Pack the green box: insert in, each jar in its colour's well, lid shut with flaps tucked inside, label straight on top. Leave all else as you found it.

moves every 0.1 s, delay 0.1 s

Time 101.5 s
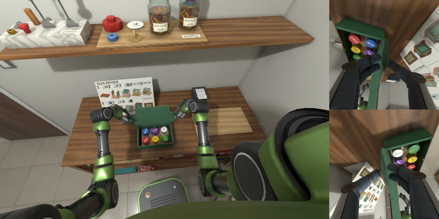C556 R519684371450587505490500401013t500485645i512514647m488516646e550655266 L442685362548587516469500595010t500513646i512485647m488485647e439653254

Rt500505500i500495500m500496500 Lt500494500i500505500m500505500
Rt500505500i500495500m500496500 Lt500497500i500505500m500505500
Rt500505500i500495500m500496500 Lt500500499i500505500m500500499
Rt500502500i500495500m500496500 Lt500498499i500503500m500502499
Rt500502499i500498499m500499500 Lt500494498i500502499m500504499
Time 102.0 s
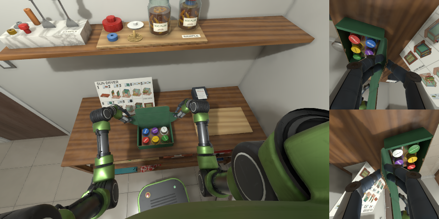C556 R519684371450587505490500401001t500491646i512508647m488512646e550655266 L442684362548586516469500595001t500509646i512492647m488489647e439653254

Rt500505497i500496497m500497498 Lt500490496i500503498m500507498
Rt500509495i500494496m500495497 Lt500489495i500505497m500508497
Ri500494497 Lm500509497
R500499496499506499500t500508497m500494498 L501499496499494501500t500491496i500506497
R499499490496515498500t500507497 L503499491496485501500
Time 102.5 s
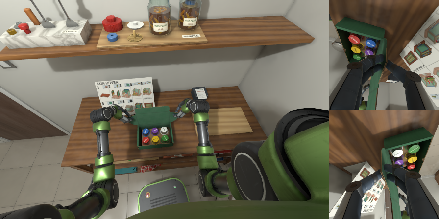C556 R519685371450587505490500401000t500493645i512507646m488511646e550655266 L442685362548586516469500595000t500507645i512492646m488489647e439653254

R498499484494524498500 L505499485494476501500
R497499480494530498500 L508499482494470501500
R494499479495532499500 L510499481494467500500
R492499479495533500500 L513499482495467499500
R489500480495533501500 L514500483496467498500
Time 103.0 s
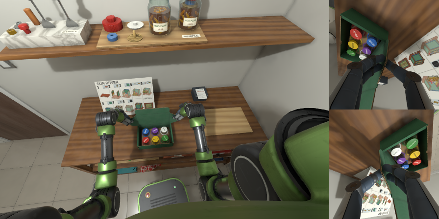C556 R519685365455588514460494409000t500492645i512506646m488510646e551656259 L444685357540589523441506581000t500507646i512493646m488490647e442655247

R488500481496534503500 L516500484497467497500
R487501482497533504500m500497499 L517501484498467495500
R486502482498533506500 L518502485499467494500m500505498
R485503483500532507500 L518503486501467492500
R485505483501531509500 L518505486503468491500
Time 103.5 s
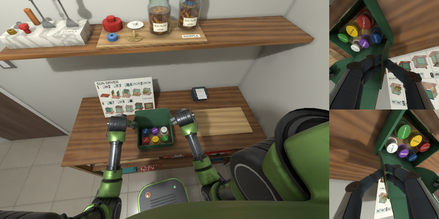C556 R515685358462588528424487437000t500492645i512507647m488508645e554655254 L449685351531588536412513545000t500507646i512491647m488492647e444655240

R488508481507526509500 L516508483509475493500
R493513476516516508500i500492497m500499500 L512513478517485496500i500509496m500503498
R498519472524507506500 L508519473525493499500
R501524470530502504500 L506524471530498501500
R501528471532500504500i500490496m500499499 L505528472532500503500
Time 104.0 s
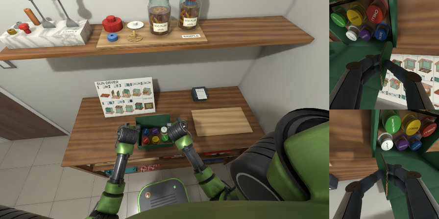C556 R511689351465578552409484462000t500492644i512509647m488508646e562653244 L454689345523578559403515518000t500507645i512490647m488492646e442655225

R501530474532499504500 L505531474532501503500
R500526479527498503500 L506527479527502502500
R499517487517497502500 L506518487517503501500
hold
R498503498503499501500
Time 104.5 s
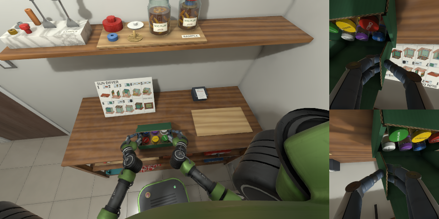C556 R512698343462550578409496458000t500492645i512508647m488508645e579648237 L455698337520550584402504521000t500507645i512490647m488492646e434651207

Li500511495m500503499
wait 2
Rt500506498i500492497
Rt500502499i500497499m500499500
Rt500499500i500501500m500501500
Rt500498500i500502500m500503500
